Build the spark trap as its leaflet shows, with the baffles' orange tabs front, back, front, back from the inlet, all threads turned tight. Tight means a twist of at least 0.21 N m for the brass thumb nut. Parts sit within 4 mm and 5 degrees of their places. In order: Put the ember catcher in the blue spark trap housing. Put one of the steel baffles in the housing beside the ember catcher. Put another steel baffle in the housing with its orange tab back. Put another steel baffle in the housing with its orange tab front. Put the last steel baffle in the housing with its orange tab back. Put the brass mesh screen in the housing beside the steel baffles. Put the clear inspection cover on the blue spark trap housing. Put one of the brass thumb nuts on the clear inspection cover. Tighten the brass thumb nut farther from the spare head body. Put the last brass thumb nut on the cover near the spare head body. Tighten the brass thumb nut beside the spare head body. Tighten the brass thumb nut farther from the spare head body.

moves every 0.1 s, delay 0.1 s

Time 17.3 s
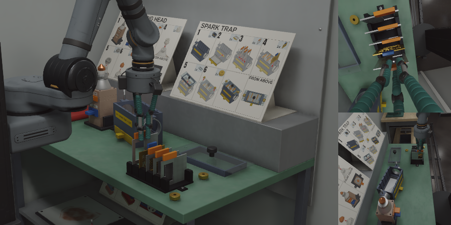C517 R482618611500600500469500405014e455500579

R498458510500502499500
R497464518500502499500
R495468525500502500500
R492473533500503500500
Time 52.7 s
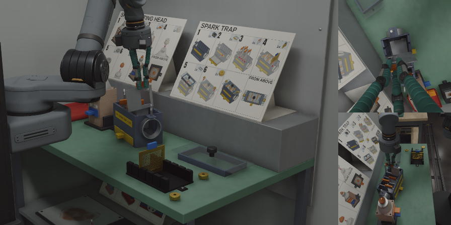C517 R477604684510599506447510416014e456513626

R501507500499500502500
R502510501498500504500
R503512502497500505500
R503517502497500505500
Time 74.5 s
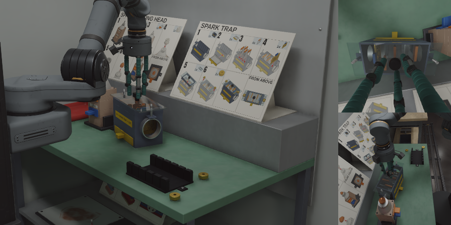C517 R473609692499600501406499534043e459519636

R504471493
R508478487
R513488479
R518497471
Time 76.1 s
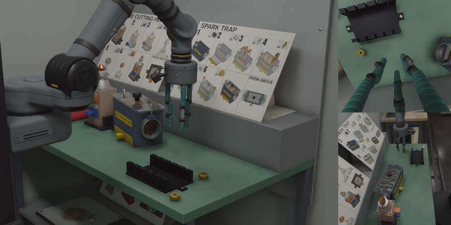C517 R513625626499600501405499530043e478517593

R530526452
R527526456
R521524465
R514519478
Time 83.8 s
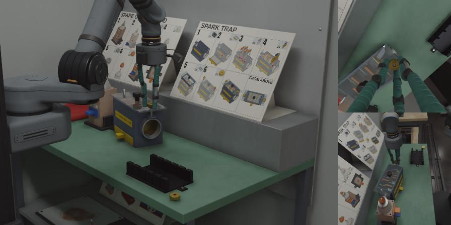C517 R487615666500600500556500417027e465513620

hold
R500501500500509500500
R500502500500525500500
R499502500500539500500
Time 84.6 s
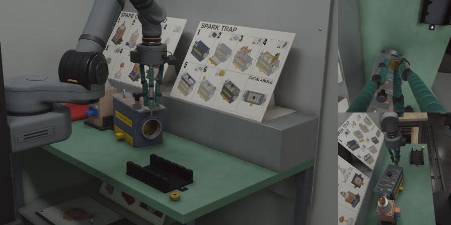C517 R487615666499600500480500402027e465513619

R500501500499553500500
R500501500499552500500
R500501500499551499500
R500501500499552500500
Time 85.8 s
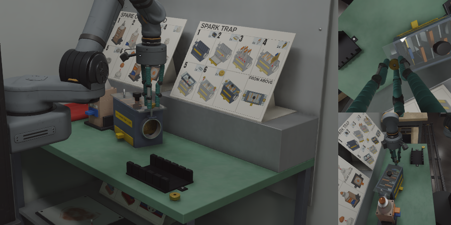C517 R486615666500600500442499581027e464512620

R500502499499552500500
R500501499499552500500
R500501499499552500500
R500502499499552500500
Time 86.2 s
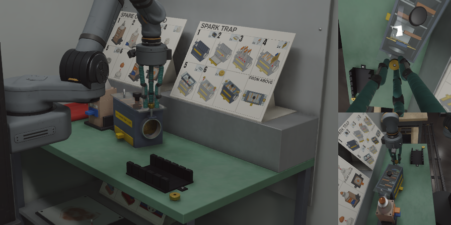C517 R486615666500600501516499599027e464511620

R500502499499551500500
R500501499499552500500
R500501499499552500500
R500502499499552500500
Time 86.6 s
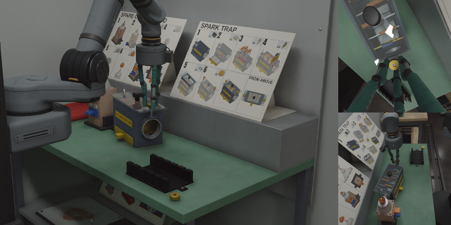C517 R486615666500600501580499560027e464510621

R500501499499551501500
R500501499499551501500
R500501499499551500500
R500501499499546500500
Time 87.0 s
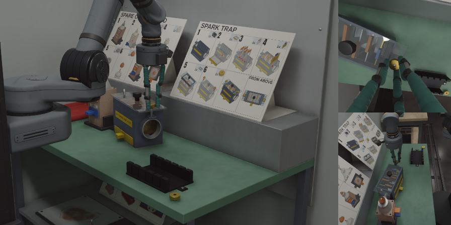C517 R487615666500600501599500487027e464510621

R500501499499537501500
R499501499499521500500
hold
hold
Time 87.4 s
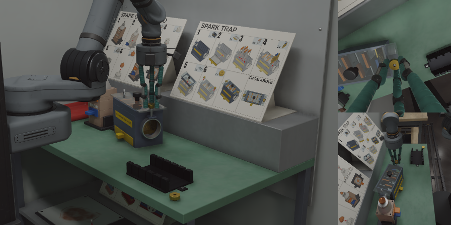C517 R487615666500600501584500446027e464510622

R500500500500500500500
hold
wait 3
R500500500500500500510
R500500500500500500509
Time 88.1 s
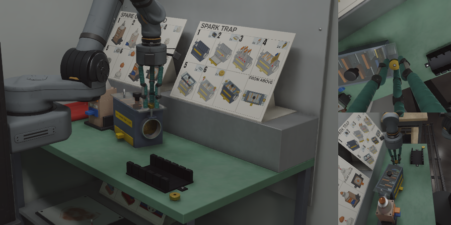C517 R487615666500600501584500446028e464510622

hold
hold
R500500500499490500500
R500501500499472501500
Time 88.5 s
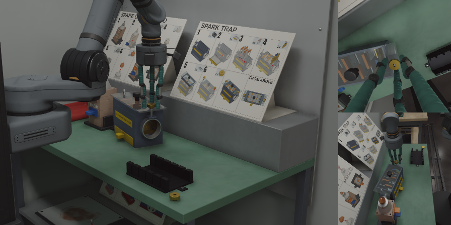C517 R487615666500600500587500451036e464510622

R500501500500457501500
R500501500501448500500
R500500500501444500500
R500500500500442500500
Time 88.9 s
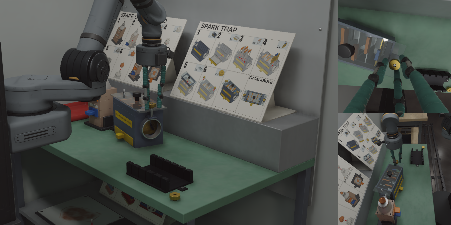C517 R486615666500600500598500521036e464510622

R500500500500441500500
R500500500501441500500
R500499500501442501500
R500499500500442501500
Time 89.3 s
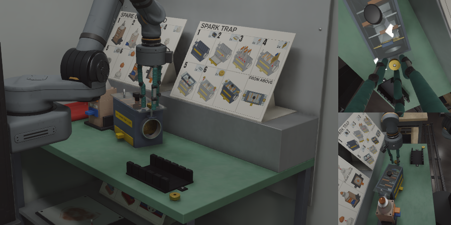C517 R486615666500600500546500589036e464510621

R500500500500442500500
R500501500500442500500
R500500500500442500500
R500500500500442501500e501503497
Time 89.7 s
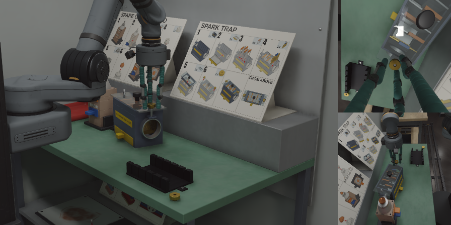C517 R486615666500600500462500592036e464510622

R500500500500443501500
R500500499500443501500
R500500500501442500500
R500500501501442500500
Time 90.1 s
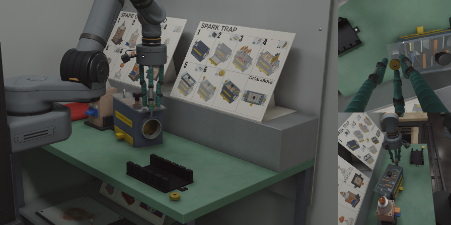C517 R486615666500600500405500531036e464511621

R500500500500442500500
R500500500500442500500
R500500500500442501500
R500500500500441501500
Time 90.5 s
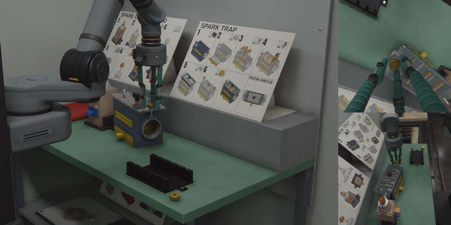C517 R486615666500600500415500447036e464511621

R500500500500442500500
R500500500500442500500
R500500500500441500500
R500500500500442500500
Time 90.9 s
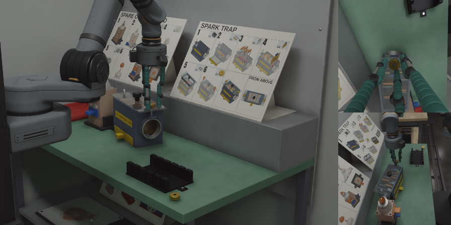C517 R486615666499600500486500401036e464511621

R500500500500446500500e500503497
R500500500501450500500
R500500499501465500500
R500500500500484500500
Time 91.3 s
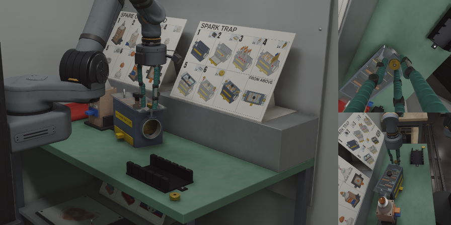C517 R486615666500600500553500415036e464512620

hold
hold
hold
R500500499500501500464
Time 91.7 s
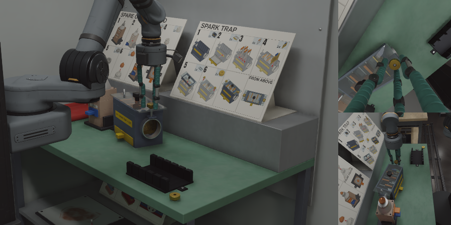C517 R486615666500600500557500418036e464512620

hold
hold
hold
hold
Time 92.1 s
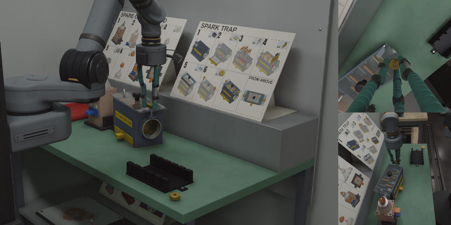C517 R486615666500600500556500417028e464512620

hold
hold
hold
R501500500500509500500
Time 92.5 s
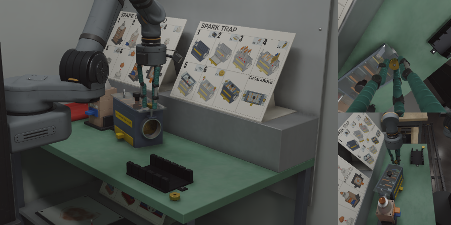C517 R486615666500600500556500417027e464512620

R501500500500527500500
R501500500500542500500
R501500500500552500500
R501500499499556500500
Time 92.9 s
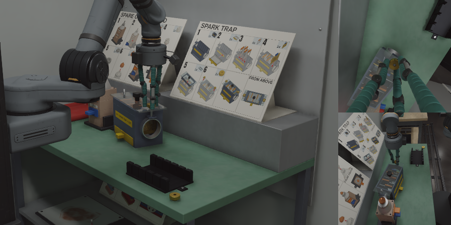C517 R486615666500600500504500400027e464511620

R500500499499559500500
R500500499499558500500
R500500499499559500500
R500500499499559500500
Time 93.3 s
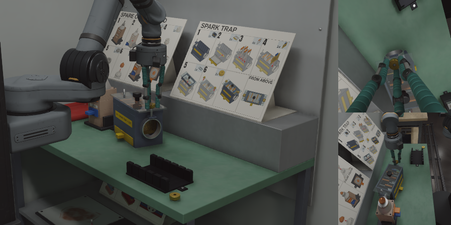C517 R486615667500600500425500433027e464511621

R500500499499558500500e500502499
R500500499499558500500
R500500499499557500500
R500500499499558500500
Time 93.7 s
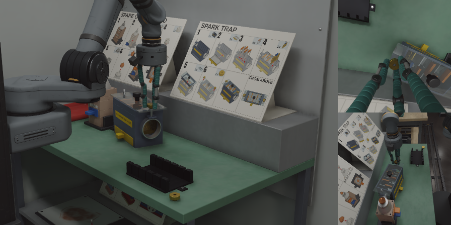C517 R487615666500600501401500514027e464511621

R500500499499558500500
R499500499499558500500
R499500499499558500500
R499500499499558500500
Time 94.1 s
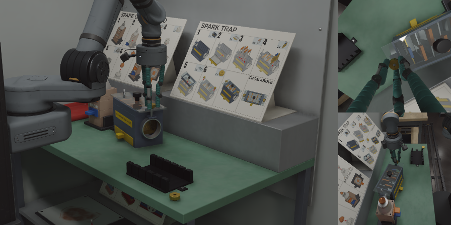C517 R487615666500600501447499585027e464510621

R499500499499558500500
R499500500499557500500e500502499
R499500500499558501500
R499500500500558500500
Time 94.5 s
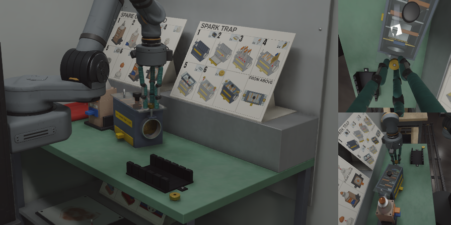C517 R487615666500600500530500595027e464511621

R499500500500558500500
R500500500500558500500
R500500500500559500500
R500500500499558500500
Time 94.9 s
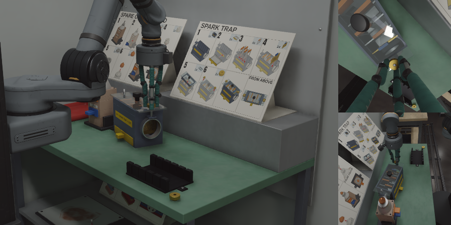C517 R486615666500600500592500538027e464510621

R500500500499558500500
R500500500499555500500
R500500500499549500500
R500500500499536500500
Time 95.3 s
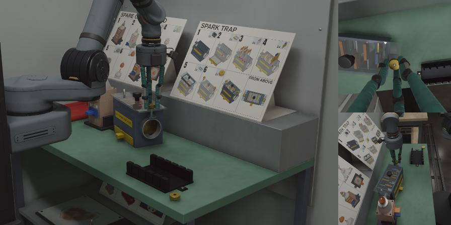C517 R486615666500600501591500459027e464509622

R500500500499517500500
hold
hold
R500500500499499500510
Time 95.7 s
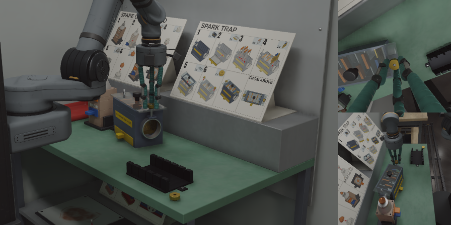C517 R486615666500600500584500446027e464509622

R500500500499499500509
hold
R500500500500500500500
R500500500500497500500
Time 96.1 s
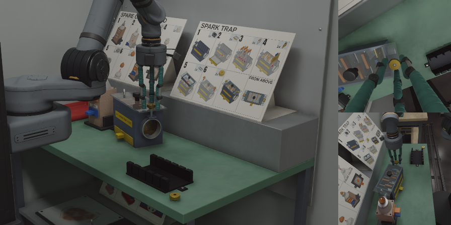C517 R486615666500600500584500446036e464509623

R500500499500482500500
R500500500500465500500
R500500500500452501500e502504497
R500500500500445501500
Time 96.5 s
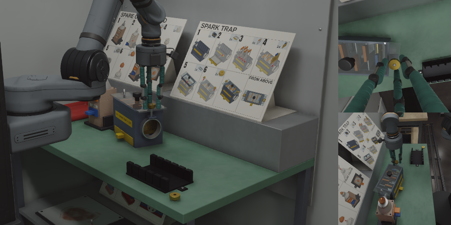C517 R486615666500600500599500489036e464510622

R500500499501442500500
R500500500501442500500
R500500501500442500500
R500500501500442500500
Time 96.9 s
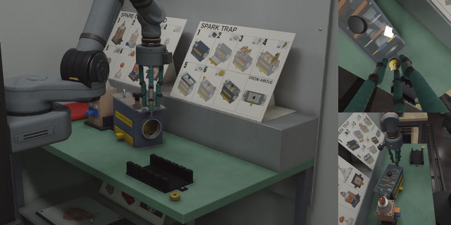C517 R486615666500600500572500569036e464510622

R500500500500442501500
R500500499500442501500
R501500500501442501500
R500500500501442500500
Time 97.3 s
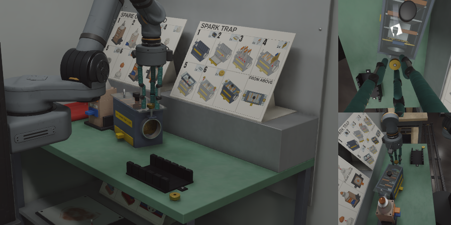C517 R486615666500600500494500600036e464510621

R500500500500442500500
R500500500500442500500
R500500501500442501500
R500500500500442501500
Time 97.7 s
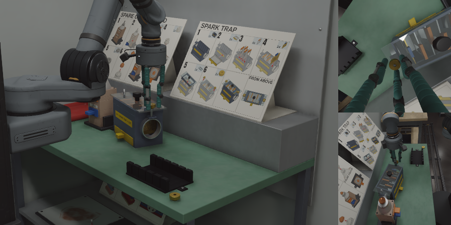C517 R486615666500600500420500560036e464511621

R500500500500442500500e500503496
R500500499500442500500
R500500499500442501500
R500500501500442501500
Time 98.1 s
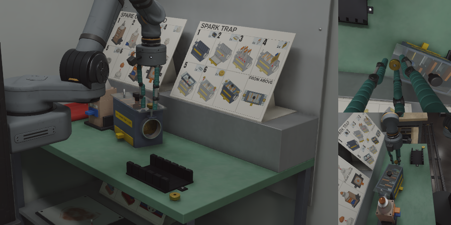C517 R486615666500600500403500476036e464512621

R500500501501443500500
R500500500501442500500
R500500499500442500500
R500500500500441500500
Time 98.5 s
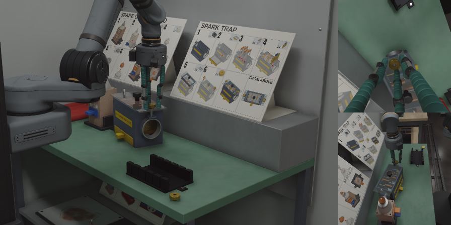C517 R486615666500600500455500411036e464511621

R500500501500442500500
R500500500500443500500
R500500499500448500500
R500500500500456500500
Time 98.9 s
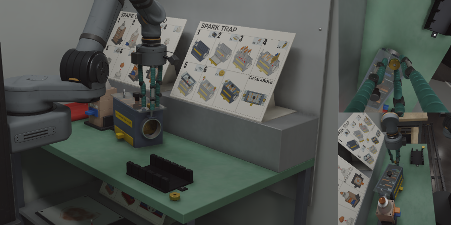C517 R486615666500600500536500407036e464511621

R500500500500474500500
hold
hold
hold
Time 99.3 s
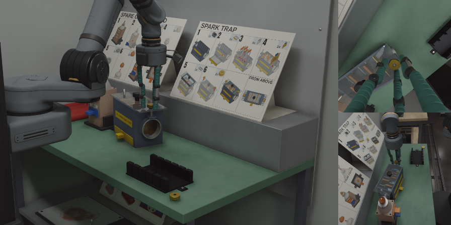C517 R486615666500600500556500417036e464511621

R500500500500500500464
hold
hold
hold
hold
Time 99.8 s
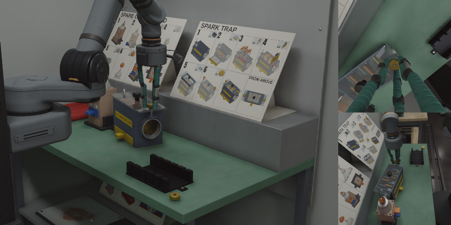C517 R487615666500600500557500418028e464511621

hold
hold
hold
R499500499500510500500
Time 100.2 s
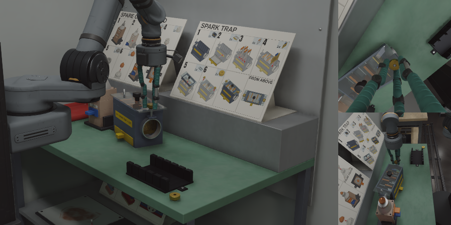C517 R487615666500600500557500418027e464511621

R499500499500527500500
R499500499500543500500e501503499
R499500500500552500500
R499500500500557500500
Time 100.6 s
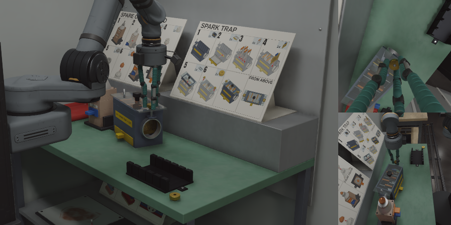C517 R487615666500600500514500401027e464512620

R499500500499559500500
R500500500499558500500
R500500500500558500500
R500500500500558500500
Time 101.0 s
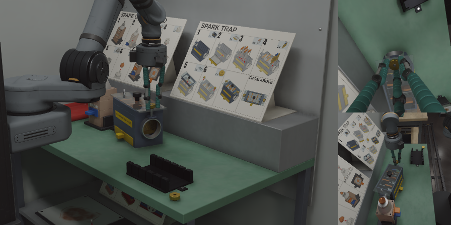C517 R487616666500600500433500425027e464511621

R500500500499558500500
R500500500499558500500
R500500500499558500500
R500500500499558500500e500501499
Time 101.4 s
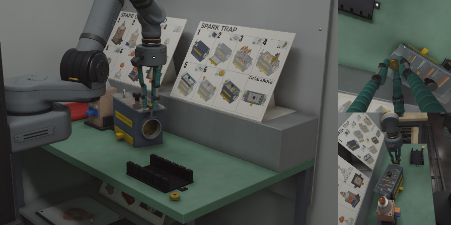C517 R486616666500600500400500503027e464511621

R500500500499559500500
R500500500499558500500
R500500500499557500500
R500500500499559500500
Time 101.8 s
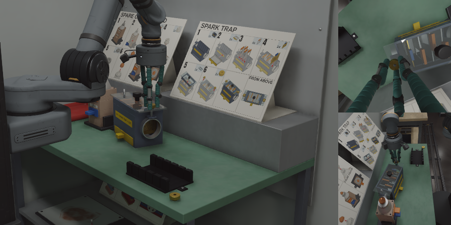C517 R486616666500600500438499578027e464511621

R500500499499559500500
R500500499499558500500
R500500499499558500500e501502500
R500500499499558500500
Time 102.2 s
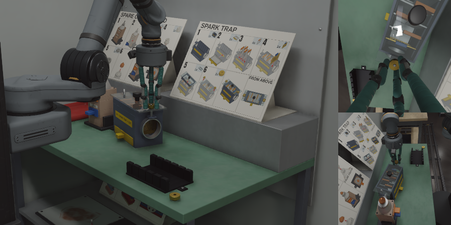C517 R486616666500600501520499598027e464510621

R500500499499558500500
R500500499499558500500
R500500499499558500500
R500500499499558500500
